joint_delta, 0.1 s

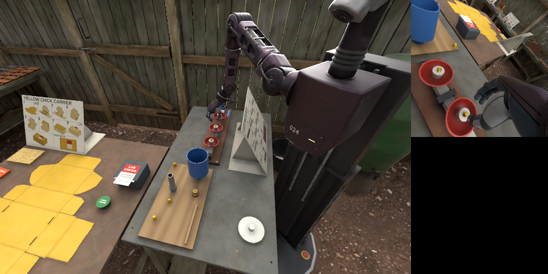R joints 15 120 -102 121 118 26 -8, 116 -490 155, -12 6 -99, 88 -45 -14, 27, tips 12 20 105, 20 60 105, 5 59 105, -8 33 55, -18 33 50. Torso joints 731. Base. Camera 603 221 758, -39 -65 -65, -85 53 -3

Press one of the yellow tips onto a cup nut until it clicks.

R504555590536415405505494t501507499i500497499m500496499r500500500l500500500 B500500500
